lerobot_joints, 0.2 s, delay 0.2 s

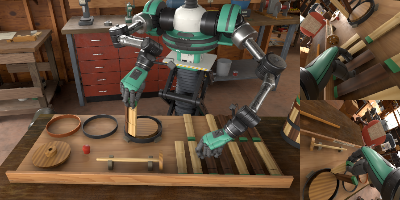R joints 88 12 -78 72 44 -91 62, 619 -18 980, -6 -16 -99, 99 -15 -4, 9, tips 14 36 125, 22 60 127, 3 60 128, -10 40 66, -21 39 60. L joints 57 49 -57 67 100 -61 -64, 566 282 792, 0 0 -100, -42 91 0, 40, tips 15 -19 124, 24 -74 125, 6 -74 125, -10 -40 66, -22 -39 59. Torso joints 255. Base. Camera 1251 368 1440, -76 -39 -52, -45 90 -1
{"right_j1.pos": 88.5, "right_j2.pos": 11.6, "right_j3.pos": -77.5, "right_j4.pos": 72.2, "right_j5.pos": 43.6, "right_j6.pos": -90.8, "right_j7.pos": 61.8, "right_grip.pos": 9, "right_thumb_x.pos": 13.6, "right_thumb_y.pos": 36.2, "right_thumb_z.pos": 125.0, "right_index_x.pos": 21.5, "right_index_y.pos": 60.1, "right_index_z.pos": 127.2, "right_middle_x.pos": 3.2, "right_middle_y.pos": 60.3, "right_middle_z.pos": 127.7, "right_ring_x.pos": -9.7, "right_ring_y.pos": 40.0, "right_ring_z.pos": 66.2, "right_little_x.pos": -21.4, "right_little_y.pos": 39.2, "right_little_z.pos": 59.6, "left_j1.pos": 56.7, "left_j2.pos": 49.0, "left_j3.pos": -57.5, "left_j4.pos": 66.8, "left_j5.pos": 100.0, "left_j6.pos": -60.8, "left_j7.pos": -64.1, "left_grip.pos": 41, "left_thumb_x.pos": 14.8, "left_thumb_y.pos": -19.5, "left_thumb_z.pos": 124.1, "left_index_x.pos": 24.0, "left_index_y.pos": -73.9, "left_index_z.pos": 125.1, "left_middle_x.pos": 6.5, "left_middle_y.pos": -74.4, "left_middle_z.pos": 125.2, "left_ring_x.pos": -9.9, "left_ring_y.pos": -40.3, "left_ring_z.pos": 65.9, "left_little_x.pos": -21.6, "left_little_y.pos": -38.7, "left_little_z.pos": 59.2, "t1.pos": 254.7, "forward.pos": 0.0, "left.pos": 0.0, "turn_left.pos": 0.0}

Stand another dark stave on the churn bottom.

{"right_j1.pos": 87.4, "right_j2.pos": 14.8, "right_j3.pos": -78.8, "right_j4.pos": 76.6, "right_j5.pos": 42.4, "right_j6.pos": -90.0, "right_j7.pos": 67.1, "right_grip.pos": 0, "right_thumb_x.pos": 12.9, "right_thumb_y.pos": 49.8, "right_thumb_z.pos": 120.7, "right_index_x.pos": 20.8, "right_index_y.pos": 54.8, "right_index_z.pos": 125.5, "right_middle_x.pos": 3.8, "right_middle_y.pos": 53.0, "right_middle_z.pos": 124.8, "right_ring_x.pos": -10.2, "right_ring_y.pos": 40.0, "right_ring_z.pos": 66.1, "right_little_x.pos": -20.8, "right_little_y.pos": 39.2, "right_little_z.pos": 59.8, "left_j1.pos": 56.3, "left_j2.pos": 48.3, "left_j3.pos": -57.6, "left_j4.pos": 65.8, "left_j5.pos": 99.9, "left_j6.pos": -60.3, "left_j7.pos": -64.8, "left_grip.pos": 41, "left_thumb_x.pos": 14.6, "left_thumb_y.pos": -19.3, "left_thumb_z.pos": 124.1, "left_index_x.pos": 24.0, "left_index_y.pos": -74.5, "left_index_z.pos": 125.1, "left_middle_x.pos": 6.4, "left_middle_y.pos": -73.9, "left_middle_z.pos": 125.1, "left_ring_x.pos": -9.9, "left_ring_y.pos": -40.4, "left_ring_z.pos": 66.1, "left_little_x.pos": -21.5, "left_little_y.pos": -38.7, "left_little_z.pos": 59.5, "t1.pos": 256.7, "forward.pos": 0.0, "left.pos": -0.1, "turn_left.pos": 0.0}
